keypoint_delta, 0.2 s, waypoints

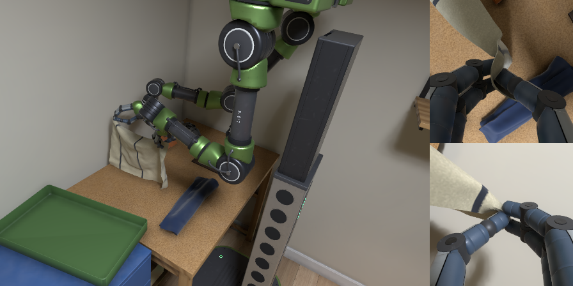R -366 654 1176, -88 44 -19, -43 -90 -9, 0, tips 0 0 143, 12 10 146, -12 10 147. L -134 659 1019, -18 90 39, 93 2 38, 0, tips 0 1 144, 12 -8 145, -12 -6 148. Base. Camera 939, 7 52 85, 99 -13 0

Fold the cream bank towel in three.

R500490511502504498498496498t500518489i500484492m500481491 L503490518513498506515502502t500480488i500513494m500520489 B500499500
